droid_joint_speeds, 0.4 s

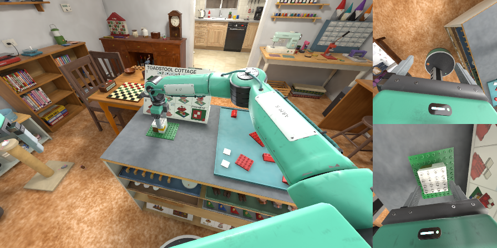R joints 95 8 -107 64 -78 78 -11, 699 -7 69, -1 -1 -100, 91 -42 0, 75. L joints 112 77 -88 124 108 -107 73, 416 380 265, -1 0 -100, 39 -92 0, 110. Torso joints 625. Base. Camera 136 -16 561, 71 -16 -68, -22 -98 0

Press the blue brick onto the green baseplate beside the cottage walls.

[0.11, 0.09, 0.04, 0.13, 0.04, 0.08, 0.03, 0.32, 0.00, 0.00, 0.00, 0.00, 0.00, 0.00, 0.00, 0.00, 0.000, 0.000, 0.000, 0.000]
